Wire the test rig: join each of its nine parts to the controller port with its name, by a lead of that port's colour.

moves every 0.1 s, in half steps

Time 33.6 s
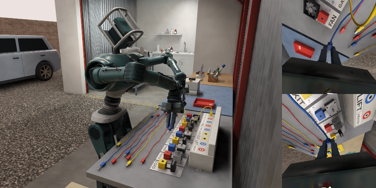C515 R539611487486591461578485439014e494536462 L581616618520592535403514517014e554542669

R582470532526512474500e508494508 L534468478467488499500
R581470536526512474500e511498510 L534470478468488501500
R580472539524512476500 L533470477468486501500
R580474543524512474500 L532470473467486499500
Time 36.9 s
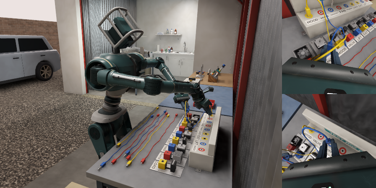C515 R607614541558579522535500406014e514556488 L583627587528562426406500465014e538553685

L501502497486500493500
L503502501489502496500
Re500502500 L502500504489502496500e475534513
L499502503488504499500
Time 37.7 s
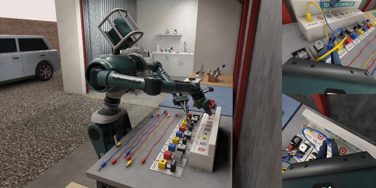C515 R607614541558579522535500406014e514555488 L583628587530549418406500465014e532563688

L503504503483498492500
L503506507484498494500
L503502507489498496500
L503500501
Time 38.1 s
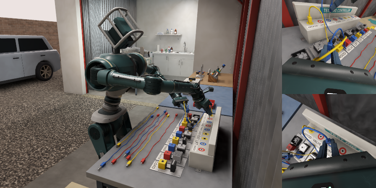C515 R607614541558579522535500406014e514555488 L583628588533539414407500464014e526571689

hold
hold
hold
R502506499 L500502500
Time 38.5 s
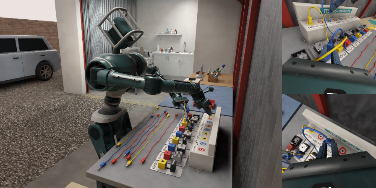C515 R607613541558579522535500406014e514555488 L584628588533539414407500464014e526572689

R504514498 L499504498
R502516499 L501508497
R502514499 L502512499e494518496
R502512499 L500514500
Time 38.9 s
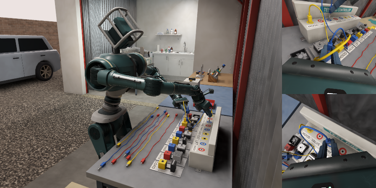C515 R608617540558579522535500406014e515557489 L584630587533539414407500464014e526574689

R500512500 L498514501
R500514500 L500512500
R500514500 L500512500
hold
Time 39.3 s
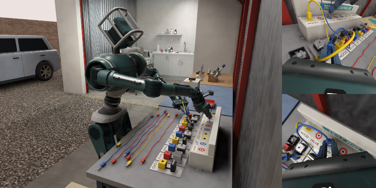C515 R608619541558579522535500406014e515559489 L584632587533539414407500464014e525577688

hold
hold
L502506499e492514497
L502512499500500500510e491520495
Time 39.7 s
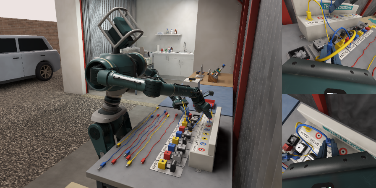C515 R608619541558579522535500406014e515559489 L584633587533539414406500465014e524578688

L502512499
hold
L500500500
L498500501502500499500
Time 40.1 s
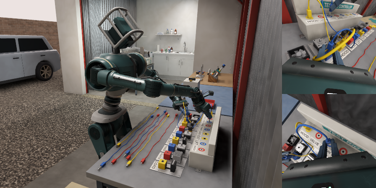C515 R608619541558579522535500406014e515559489 L584634587533539414407500464024e524580687

L499500498507500501500
L499498498511500504500
L500498500513500505500
L501500502514500507500
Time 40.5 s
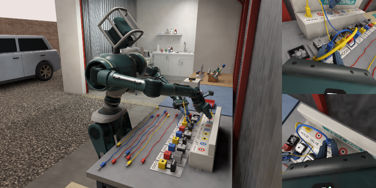C515 R608619541558579522535500406014e515559489 L584634587531546417406500465024e528573687

L501500502514500507500
L502500504513500505500
L498500501513500505500e525464493
L498500501513500505500
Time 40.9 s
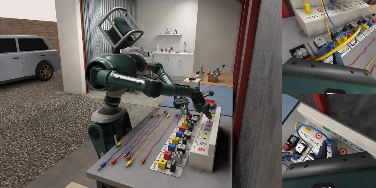C515 R608619541558579522535500406014e515559489 L584634587529555422406500465024e535565686

L501498502511498506500e522470490
R500500500 L500500500511498506500
L500500500513500505500e516484491
L500502500519500509500
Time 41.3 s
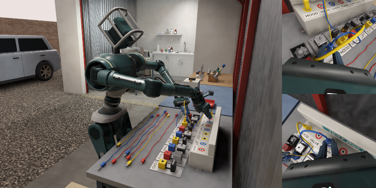C515 R608619541558579522535500406014e515559489 L584634587527564428406500465024e538560684

L503498501525498511500
L502498499526498510500
L500498500524500509500
L500498500516500506500
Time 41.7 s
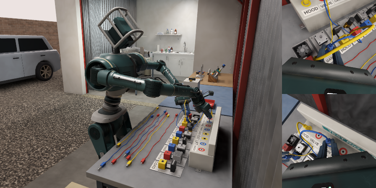C515 R608619541558579522535500406014e515559489 L584633587523577441407500464024e541559682

L500500500509500505500
hold
hold
hold
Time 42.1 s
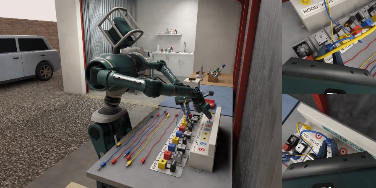C515 R608619541558579522535500406014e515559489 L584633587522579442407500464024e542559681

L500500500500508500504
L500500500500518500500
L500500500500526500500
L500500500502532499500
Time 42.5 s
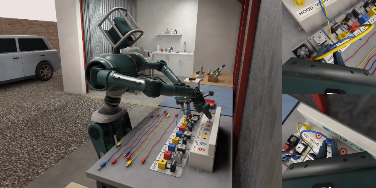C515 R608619541558579522535500406014e515559489 L584633587515579440403500475028e543559681

L500500500502536499500
L501500497500538500500
L499500498500538500500
L500500500500536500500
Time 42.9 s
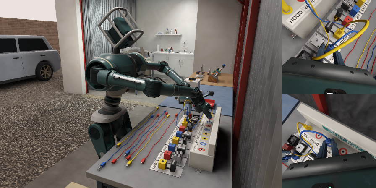C515 R608619541558579522535500406014e515559489 L584633587497579439400500505028e545560678

L500500500500536500500
L500498500499536498500
L500500500499532498500
L500500500500526500500
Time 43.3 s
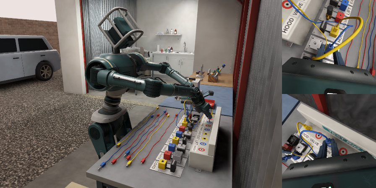C515 R608619541558579522535500406014e515559489 L584633587484579440404500527028e548562675

hold
L502500499500504500500
hold
L500500500
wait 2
